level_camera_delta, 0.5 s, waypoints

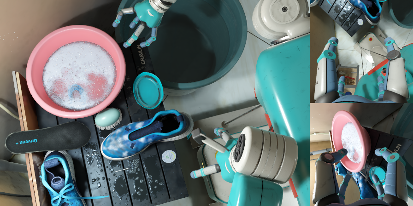R -68 855 442, -62 72 -32, 78 50 -39, 86, tips 0 -50 123, 50 0 123, 0 50 123, -49 0 123. L 156 659 45, 0 100 0, -25 0 97, 126, tips 0 73 123, 73 0 123, 0 -73 123, -73 0 123. Camera 1432, 1 97 26, 100 -1 0

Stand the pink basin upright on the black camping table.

R501502501500500500499t500499500i500500500m500500500r501500500 L500500500
